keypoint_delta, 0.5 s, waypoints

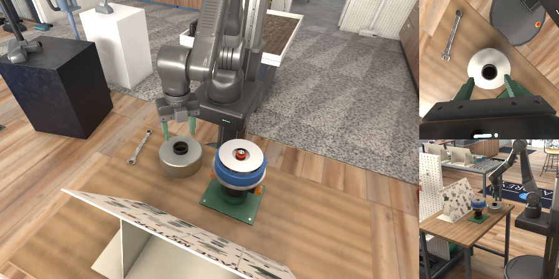R -72 486 532, 0 100 1, 94 0 35, 68. Base. Camera 614, 3 69 72, 100 -4 0

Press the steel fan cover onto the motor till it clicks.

R500537499503501498503499498 B500500500
